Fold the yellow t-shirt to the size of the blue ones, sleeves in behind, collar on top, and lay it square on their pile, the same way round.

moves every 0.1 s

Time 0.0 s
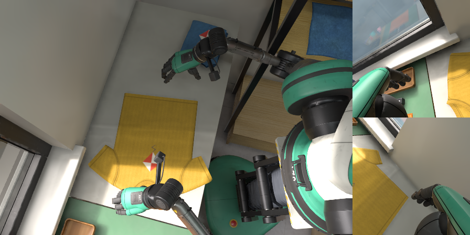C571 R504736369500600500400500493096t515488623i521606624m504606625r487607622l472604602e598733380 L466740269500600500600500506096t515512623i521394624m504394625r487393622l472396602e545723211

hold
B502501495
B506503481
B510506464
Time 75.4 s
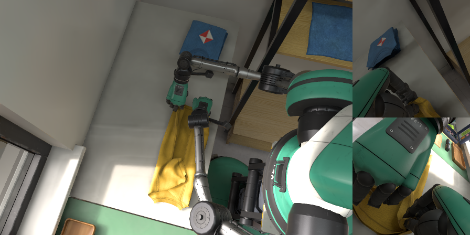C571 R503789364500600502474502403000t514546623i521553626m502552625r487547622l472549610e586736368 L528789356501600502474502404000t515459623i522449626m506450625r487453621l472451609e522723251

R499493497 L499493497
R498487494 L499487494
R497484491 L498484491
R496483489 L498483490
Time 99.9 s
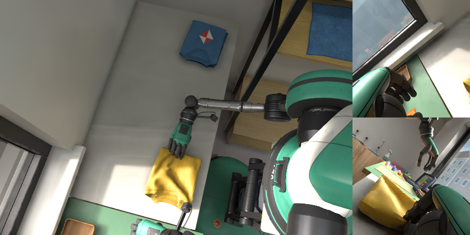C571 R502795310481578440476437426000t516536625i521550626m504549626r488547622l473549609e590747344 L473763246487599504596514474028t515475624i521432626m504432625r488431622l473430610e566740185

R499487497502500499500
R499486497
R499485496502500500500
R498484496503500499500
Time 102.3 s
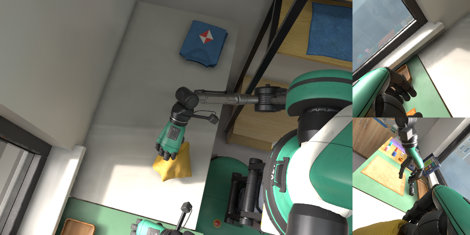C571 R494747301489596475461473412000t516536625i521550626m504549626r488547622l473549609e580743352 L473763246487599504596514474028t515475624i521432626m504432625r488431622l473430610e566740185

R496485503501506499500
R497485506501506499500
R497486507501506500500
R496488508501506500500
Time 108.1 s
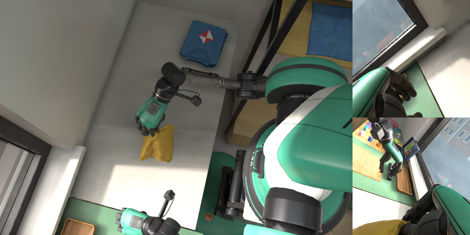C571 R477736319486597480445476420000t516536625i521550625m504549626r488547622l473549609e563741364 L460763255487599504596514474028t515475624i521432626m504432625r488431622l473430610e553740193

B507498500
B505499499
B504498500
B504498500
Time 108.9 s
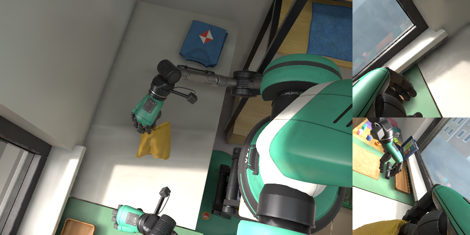C571 R475736321486597480445476420000t516536625i521550625m504549626r488547622l473549609e561741366 L457763257487599504596514474028t515475624i521432626m504432625r488431622l473430610e550740195

hold
hold
hold
hold
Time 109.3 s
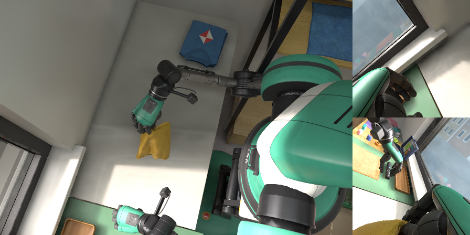C571 R475736321486597480445476420000t516536625i521550625m504549626r488547622l473549609e561741366 L457763257487599504596514474028t515475624i521432626m504432625r488431622l473430610e550740195

hold
hold
hold
hold
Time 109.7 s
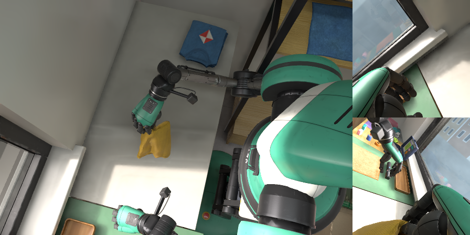C571 R475735321486597480445476420000t516536625i521550625m504549626r488547622l473549609e561741366 L457763257487599504596514474028t515475624i521432626m504432625r488431622l473430610e550740195

hold
hold
hold
hold
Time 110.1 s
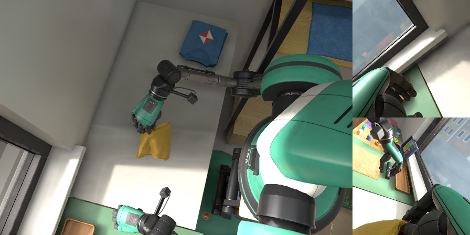C571 R475736321486597480445476420000t516536625i521550625m504549626r488547622l473549609e561741366 L457763257487599504596514474028t515475624i521432626m504432625r488431622l473430610e550740195

hold
hold
hold
hold
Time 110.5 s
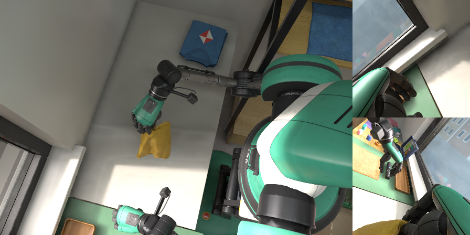C571 R475736321486597480445476420000t516536625i521550626m504549626r488547622l473549609e561741366 L457763257487599504596514474028t515475624i521432626m504432625r488431622l473430610e550740195

hold
hold
hold
hold
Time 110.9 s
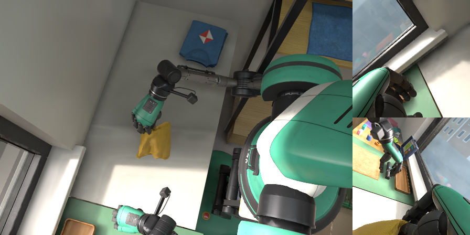C571 R475736321486597480445476420000t516536625i521550626m504549626r488547622l473549609e561741366 L457763257487599504596514474028t515475624i521432626m504432625r488431622l473430610e550740195

hold
hold
hold
hold
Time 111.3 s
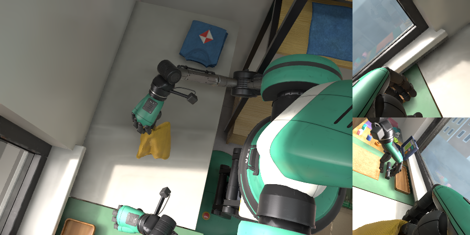C571 R475736321486597480445476420000t516536625i521550626m504549626r488547622l473549609e561741366 L457763257487599504596514474028t515475624i521432626m504432625r488431622l473430610e550740195

hold
hold
R497498508500507501500
R494497515500513501500
R494497518499515501500
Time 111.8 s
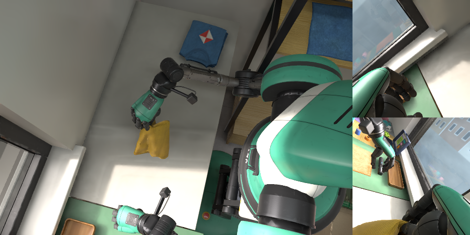C571 R473735325482597482435475428000t515536625i521550626m504549626r488547622l473549609e562741366 L457763257487599504596514474028t515475624i521432626m504432625r488431622l473430610e550740195

R494497518499516501500
R495497517500516501500
R496497517500516502500
R496498518499516502500
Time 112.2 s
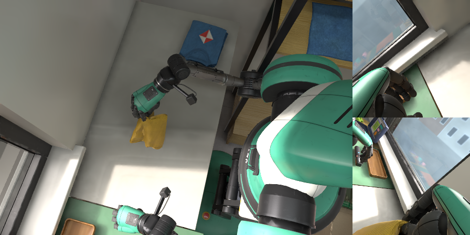C571 R470734333476596486421472446000t515536625i521550625m504549626r488547622l473549609e567742366 L457763257487599504596514474028t515475624i521432626m504432625r488431622l473430610e550740195

R497498518499516501500
R497497517500516501500
R497497517500516502500e507504492
R498498518500515502500e507504491
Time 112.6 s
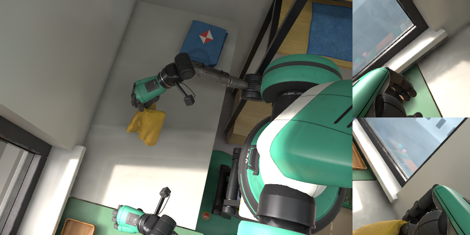C571 R469733341471595491411469467000t515536625i521550625m504549627r488547622l473549609e570744363 L457763257487599504596514474028t515475624i521432626m504432625r488431622l473430610e550740195

R499498518500515501500
R499498518500516501500
R499498517500516501500
R498498517500516501500
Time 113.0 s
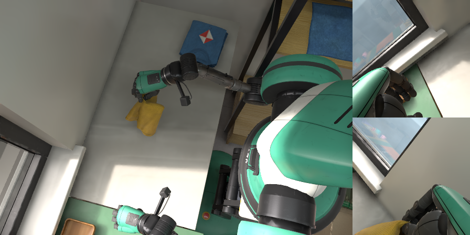C571 R468732349468595497406468489000t515536625i521550625m504549627r488547622l473549609e573745360 L457763257487599504596514474028t515475624i521432626m504432625r488431622l473430610e550740195

R498498518500516502500
R499498518500515502500
R500498518500515501500
R500498518500516501500
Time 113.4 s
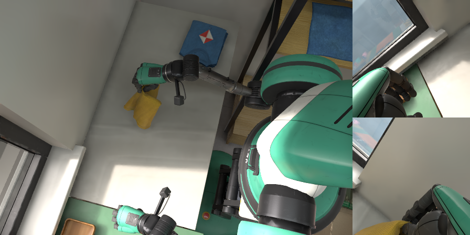C571 R468731358466594504407465512000t514536625i521549625m504550627r488547622l473549609e573746357 L457763257487599504596514474028t515475624i521432626m504432625r488431622l473430610e550740195

R501499519501516501500
R503499520501516501500e501500500
R504498520501516501500e502498508
R505498521502516501500e501499505
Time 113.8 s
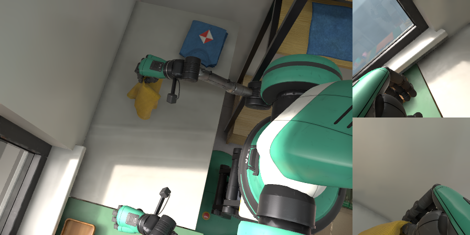C571 R469730367466593514413464533000t514536625i521549625m504550627r488547622l473549609e574746357 L457763257487599504596514474028t515475624i521432626m504432625r488431622l473430610e550740195

R506498521502516501500
R507498521501515501500
R508498521501515501500
R509498520501516500500
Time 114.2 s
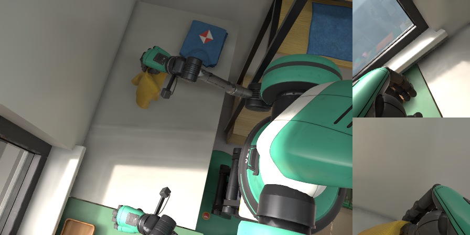C571 R473730377469592522424462552000t514536625i521549625m504550627r488547622l473549609e574747355 L457763257487599504596514474028t515475624i521432626m504432625r488431622l473430610e550740195

R510499520501516500500e499499503
R510498520501516501500e501498507
R511498520502516501500e500498508
R512499519501516501500e499499505
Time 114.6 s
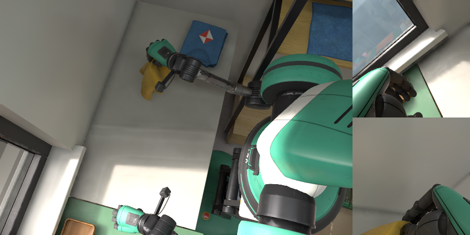C571 R478729386474592531439460568000t514536625i521549625m504550627r488547622l473549609e574746357 L457763257487599504596514474028t515475624i521432626m504432625r488431622l473430610e550740195

R512499518501516501500
R512498516501516501500
R512499515501515500500
R512499514502516500500
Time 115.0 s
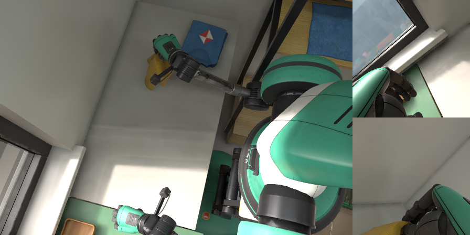C571 R483729393480591537458458580000t513536625i521549625m504550627r488547622l473549609e572746356 L457763257487599504596514474028t515475624i521432626m504432625r488431622l473430610e550740195

R513499513502516500500
R514500512501516500500
R516499511501516500500
R518499511502516500500
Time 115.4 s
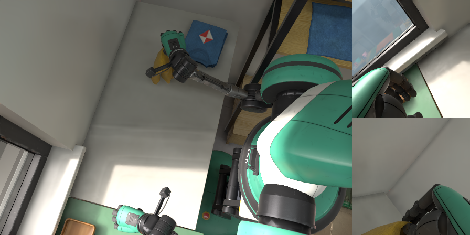C571 R490728398489590542478456587000t513537624i521549625m504550627r488547622l473549609e570746354 L457763257487599504596514474028t515475624i521432626m504432625r488431622l473430610e550740195

R519499511502515499500
R521499511502515499500
R522499511502516500500
R523500510501516500500t509546472
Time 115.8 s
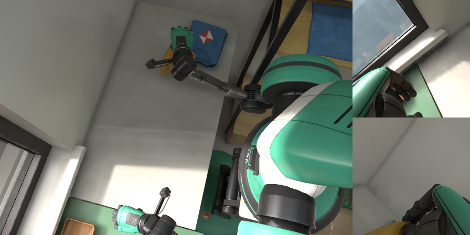C571 R500728403500589546499454589000t513537624i521549625m504550627r488547622l473549609e570746354 L457763257487599504596514474028t515475624i521432626m504432625r488431622l473430610e550740195

R524500509501516499500
R525499509502516499500
R526499509502516500500
R527499508502516500500
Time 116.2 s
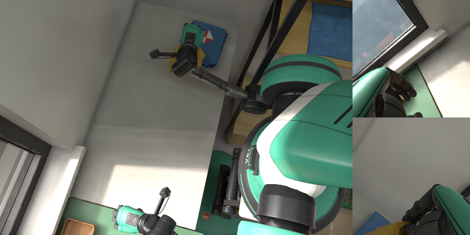C571 R512728407511588546521452586000t513537624i521549625m504550627r488547622l473549609e570747353 L457763257487599504596514474028t515475624i521432626m504432625r488431622l473430610e550740195

R525499507501515499500
R516500504501509499500
R505500501
R500499500500501500500
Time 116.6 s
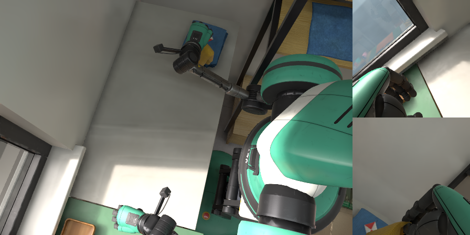C571 R517728408517587546529451582000t513537624i521549625m504550627r488547622l473549609e571747353 L458763257487599504596514474028t515475624i521432626m504432625r488431622l473430610e550740195

hold
hold
hold
hold
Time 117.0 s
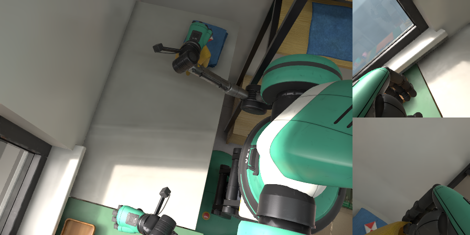C571 R517728408517588545530452582000t513537624i521549625m504550627r488547622l473549609e571747353 L457763257487599504596514474028t515475624i521432626m504432625r488431622l473430610e550740195

hold
hold
hold
hold
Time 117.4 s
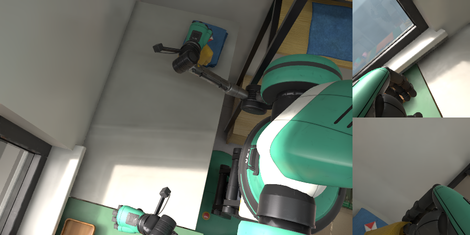C571 R517728408517588545530452582000t513537624i521549625m504550627r488547622l473549609e571747353 L457763257487599504596514474028t515475624i521432626m504432625r488431622l473430610e550740195

hold
hold
hold
hold
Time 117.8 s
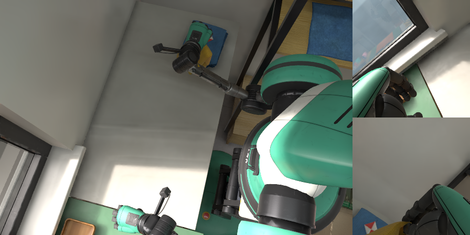C571 R517728408517588545530452582000t513537624i521549625m504550627r488547622l473549609e571747353 L457763257487599504596514474028t515475624i521432626m504432625r488431622l473430610e550740195

hold
hold
hold
hold
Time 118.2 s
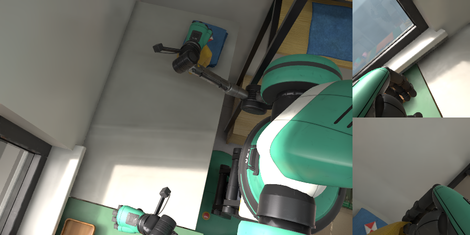C571 R517728408517588545530452582000t513537624i521549625m504550627r488547622l473549609e571747353 L457763257487599504596514474028t515475624i521432626m504432625r488431622l473430610e550740195

hold
hold
hold
hold
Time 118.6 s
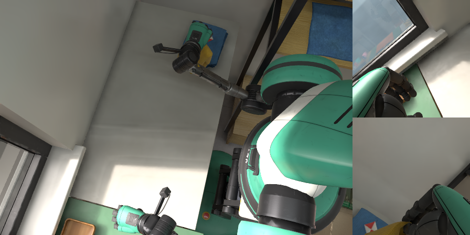C571 R517728408517588545530452582000t513537624i521549625m504550627r488547622l473549609e571747353 L457763257487599504596514474028t515475624i521432626m504432625r488431622l473430610e550740195

hold
hold
hold
hold
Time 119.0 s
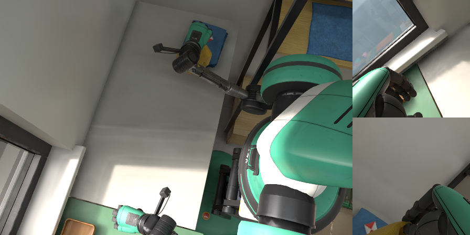C571 R517728408517588545530452582000t513537624i521549625m504550627r488547622l473549609e571747353 L457763257487599504596514474028t515475624i521432626m504432625r488431622l473430610e550740195

hold
hold
R501505500499500501500
R501510501497500501500
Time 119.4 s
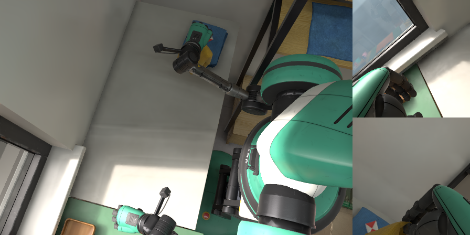C571 R517730408516588544530453583000t513537624i521549625m504550627r488547622l473549609e571747353 L457763257487599504596514474028t515475624i521432626m504432625r488431622l473430610e550740195

R501512501496500501500
R501513501496500501500
R502515502496500502500
R502515503496500502500
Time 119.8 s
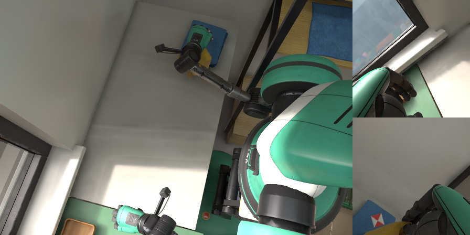C571 R518736409514591539531459586000t513537624i521549625m504550627r488547622l473549609e573748350 L457763257487599504596514474028t515475624i521432626m504432625r488431622l473430610e550740195

R502516504495500502500
R503516504495500502500
R503516505495500502500
R503516506494500502500
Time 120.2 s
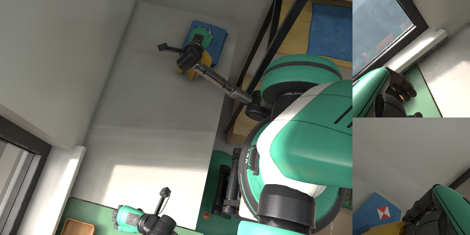C571 R519743411511594532532466588000t513537624i521549625m504551627r488547622l473549609e575748347 L457763257487599504596514474028t515475624i521432626m504432625r488431622l473430610e550740195

R504516507494500502500
R505515510494500502500
R505515512493500503500
R505515514493500503500
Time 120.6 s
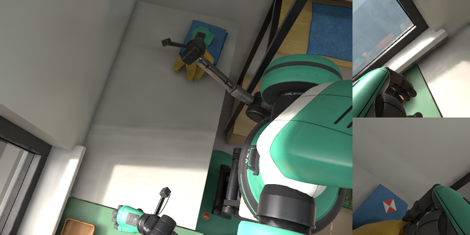C571 R521751415508597522533477591000t513537624i521549625m504550627r488547622l473549609e576748346 L457763257487599504596514474028t515475624i521432626m504432625r488431622l473430610e550740195

R506515515493500503500
R506514516493500503500
R506514516493500503500
R506514516493500503500
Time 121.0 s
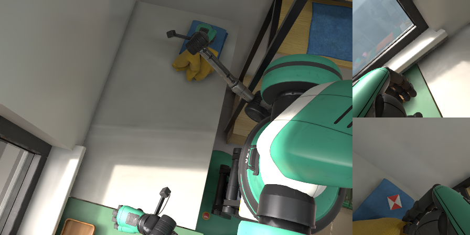C571 R523757422504599511534488593000t513537624i521549625m504550627r488547622l473549609e575748347 L457763257487599504596514474028t515475624i521432626m504432625r488431622l473430610e550740195

R506514515493500502500
R505512514493500502500
R505512514493500503500
R505512514494500503500e500499509
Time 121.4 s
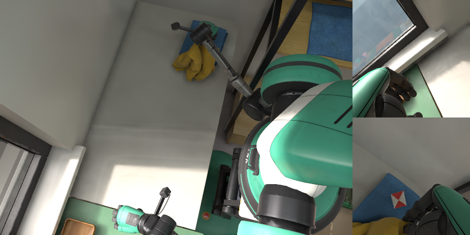C571 R525763428500600500534500594000t513537624i521549625m504550627r488547622l473549609e574748349 L457763257487599504596514474028t515475624i521432626m504432625r488431622l473430610e550740195

R505511513494500502500e501498510
R505510513494500502500e504497513
R505509513495500502500e508497517
R505509512495501502500e510497518
